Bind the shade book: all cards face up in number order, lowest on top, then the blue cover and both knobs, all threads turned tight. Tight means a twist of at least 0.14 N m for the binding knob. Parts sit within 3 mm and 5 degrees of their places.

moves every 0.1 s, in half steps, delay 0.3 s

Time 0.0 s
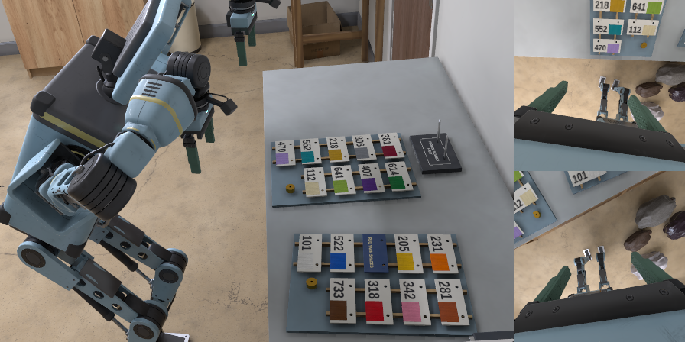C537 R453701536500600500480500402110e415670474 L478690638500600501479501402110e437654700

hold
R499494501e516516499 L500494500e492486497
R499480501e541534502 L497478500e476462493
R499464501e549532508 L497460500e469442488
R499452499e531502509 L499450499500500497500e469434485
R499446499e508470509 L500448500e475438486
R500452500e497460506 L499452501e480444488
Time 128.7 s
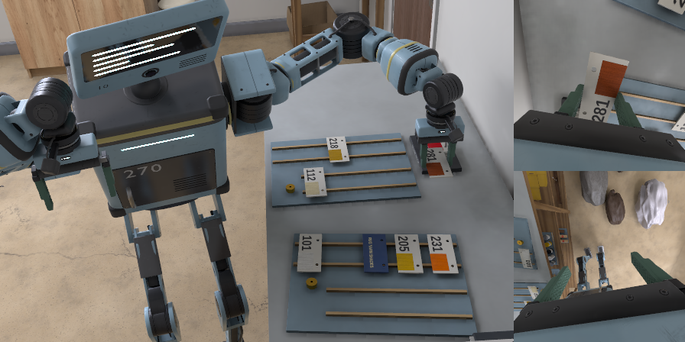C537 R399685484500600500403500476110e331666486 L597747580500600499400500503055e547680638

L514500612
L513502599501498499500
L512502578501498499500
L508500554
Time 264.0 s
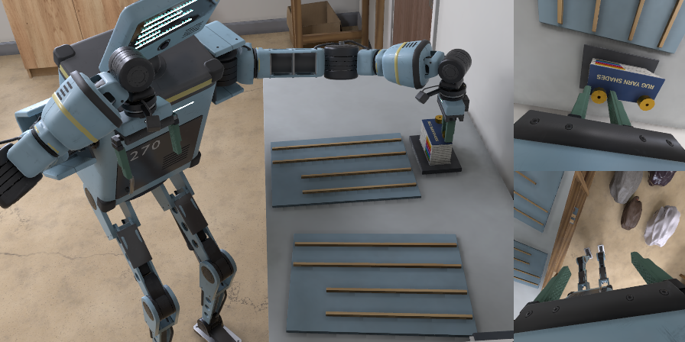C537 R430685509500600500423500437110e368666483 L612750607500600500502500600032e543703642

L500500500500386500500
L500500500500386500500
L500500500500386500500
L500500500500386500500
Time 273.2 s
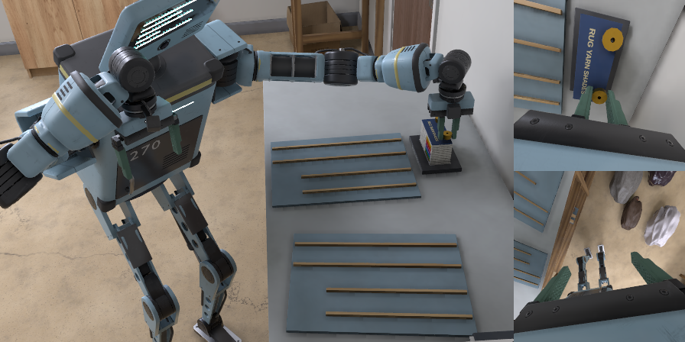C537 R430685509500600500423500437110e368666483 L612750607500600500600500497025e543707640

L500500500500586500500
L499500501500604500500
L499500501500608500500
L500500500500608500500
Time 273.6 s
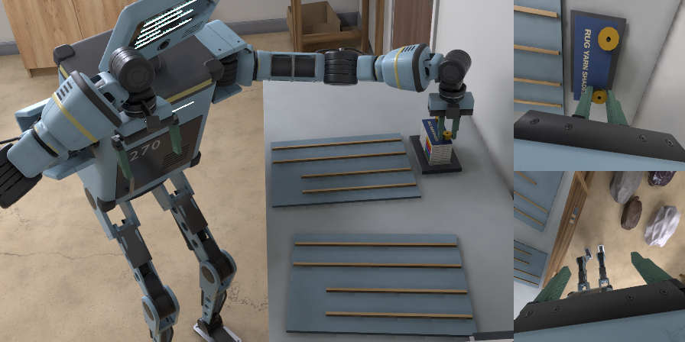C537 R430685509500600500423500437110e368666483 L612750607500600500593500464025e543706640

L500500500500608500500
L500500500500610500500
L499500501500608500500
L499500501500608500500e503492506
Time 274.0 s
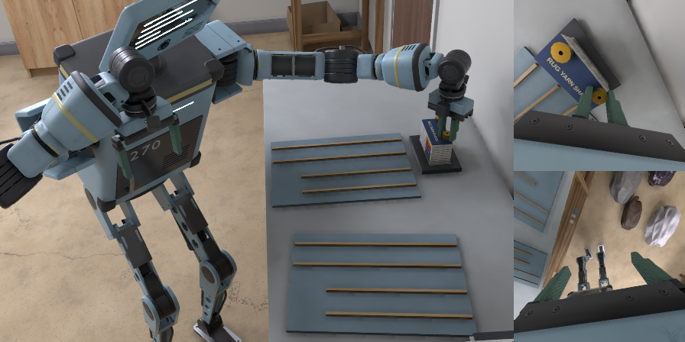C537 R430685509500600500423500437110e368666483 L612750607500600500548500412025e543706641

L499500501501608501500
L499500501500608500500
L500500500500610500500
L499500501501608501500
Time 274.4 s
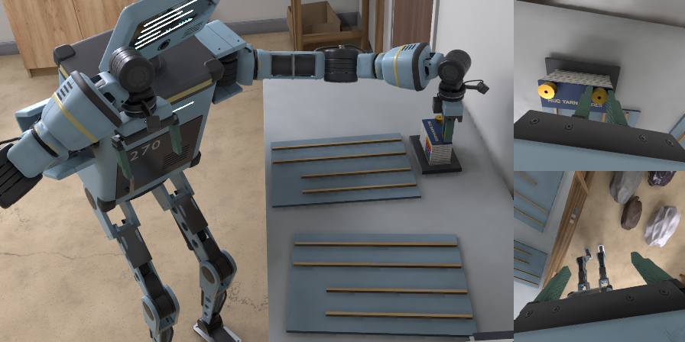C537 R430685509500600500423500437110e368666483 L612750607500600500460500408025e543704641

L500500500500608500500
L499500501500608500500
L499500501500610500500
L499500501500610500500e503492503
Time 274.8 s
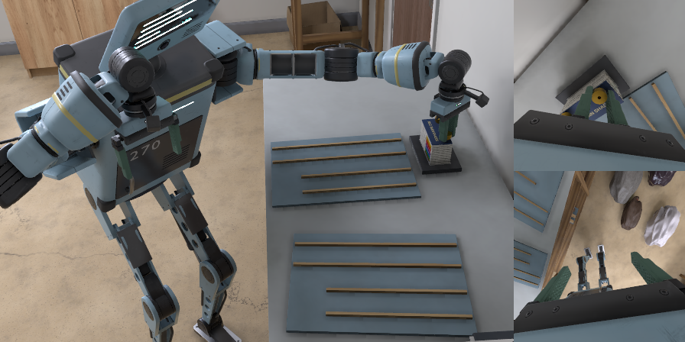C537 R430685509500600500423500437110e368666483 L612750607500600500406500465025e543704642

L500500500501608499500
L500500500500608500500
L500500500500610500500
L500500500501610499500
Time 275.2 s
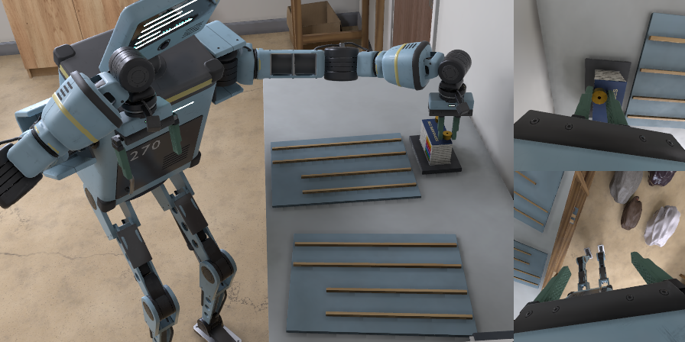C537 R430685509500600500423500437110e368666483 L612750607500600500410500544025e543703642

L500500500500600500500
L500500500500562500500
L500500500500522500500
hold
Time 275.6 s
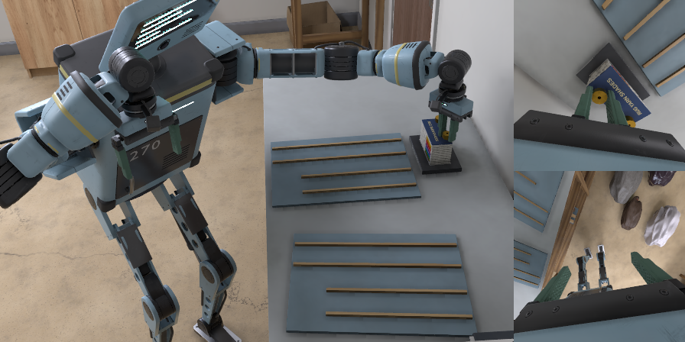C537 R430685509500600500423500437110e368666483 L612750607500600500469500595025e543703642

L500500500500502500500
hold
hold
L500500500500500500490
hold
